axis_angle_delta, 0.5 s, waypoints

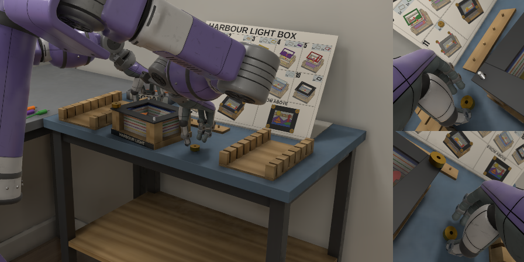R 498 -83 35, -1 -1 -100, 99 -16 0, 34, tips 15 22 124, 24 71 125, 6 71 125, -10 40 66. L 621 180 37, 1 0 -100, -86 51 0, 34, tips 16 -23 124, 24 -72 125, 6 -71 125, -10 -40 66. Base. Camera -526 -816 503, 77 55 -34, 59 -81 2

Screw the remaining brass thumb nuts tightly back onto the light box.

right position: -0.1 0.0 -2.1; rotation: -0.24 0.84 -0.49 0.1; gripper: 1.8; thumb: 0.0 1.0 0.0; index: 0.0 -0.9 0.0; middle: 0.0 -1.0 0.0; ring: 0.0 0.0 0.0
left position: -0.1 -0.2 -2.2; gripper: 1.8; thumb: -0.1 -1.0 0.0; index: 0.0 1.1 0.0; middle: 0.0 0.9 0.0; ring: 0.0 0.0 0.0
base: 0.0 0.0 0.0
